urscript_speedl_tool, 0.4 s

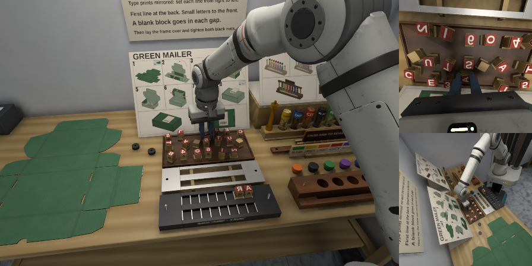R 18 487 583, 0 100 0, -97 0 -25, 18. Base. Camera 521, -1 63 77, 100 1 0

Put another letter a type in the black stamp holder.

speedl(in_tool([0.003, -0.001, -0.090, 0.00, 0.00, -0.01]), a=5)
rq_move(255)
set_base([0.000, 0.000, 0.000])
